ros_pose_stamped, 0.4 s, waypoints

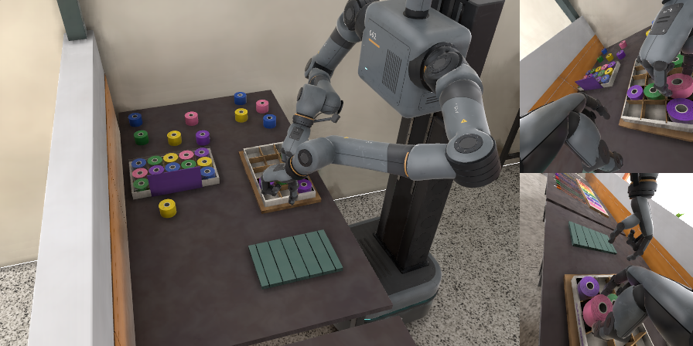R 385 8 66, 0 -1 -100, 77 64 0, 28, tips 16 14 124, 26 72 125, 6 45 63, -13 42 57. L 498 138 104, 0 1 -100, -64 77 1, 41, tips 17 -7 123, 27 -85 125, 6 -44 75, -13 -40 67. Base. Camera 864 1023 997, -25 -72 -65, -94 34 -1
right_pose: {position: {x: 0.3849, y: 0.0076, z: 0.0657}, orientation: {x: 0.425, y: 0.905, z: -0.004, w: 0.004}}
right_gripper: {position: 0.0280}
right_thumb: {thumb_x: 0.0163, thumb_y: 0.0138, thumb_z: 0.1238}
right_index: {index_x: 0.0258, index_y: 0.0721, index_z: 0.1253}
right_middle: {middle_x: 0.0056, middle_y: 0.0445, middle_z: 0.0632}
right_ring: {ring_x: -0.0135, ring_y: 0.0423, ring_z: 0.0569}
left_pose: {position: {x: 0.4983, y: 0.1385, z: 0.1036}, orientation: {x: -0.341, y: 0.940, z: 0.003, w: 0.001}}
left_gripper: {position: 0.0406}
left_thumb: {thumb_x: 0.0169, thumb_y: -0.0073, thumb_z: 0.1234}
left_index: {index_x: 0.0270, index_y: -0.0848, index_z: 0.1247}
left_middle: {middle_x: 0.0056, middle_y: -0.0439, middle_z: 0.0748}
left_ring: {ring_x: -0.0131, ring_y: -0.0402, ring_z: 0.0666}
base: {forward: 0.0000, left: 0.0000, turn_left: 0.000}

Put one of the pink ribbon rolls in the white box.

right_pose: {position: {x: 0.3849, y: 0.0076, z: 0.0477}, orientation: {x: 0.429, y: 0.903, z: -0.002, w: 0.003}}
right_gripper: {position: 0.0124}
right_thumb: {thumb_x: 0.0176, thumb_y: 0.0259, thumb_z: 0.1227}
right_index: {index_x: 0.0248, index_y: 0.0608, index_z: 0.1230}
right_middle: {middle_x: 0.0056, middle_y: 0.0440, middle_z: 0.0638}
right_ring: {ring_x: -0.0133, ring_y: 0.0416, ring_z: 0.0577}
left_pose: {position: {x: 0.4985, y: 0.1388, z: 0.1030}, orientation: {x: -0.346, y: 0.938, z: 0.001, w: 0.001}}
left_gripper: {position: 0.0405}
left_thumb: {thumb_x: 0.0170, thumb_y: -0.0074, thumb_z: 0.1234}
left_index: {index_x: 0.0273, index_y: -0.0849, index_z: 0.1247}
left_middle: {middle_x: 0.0056, middle_y: -0.0436, middle_z: 0.0745}
left_ring: {ring_x: -0.0133, ring_y: -0.0405, ring_z: 0.0662}
base: {forward: 0.0000, left: 0.0001, turn_left: 0.000}
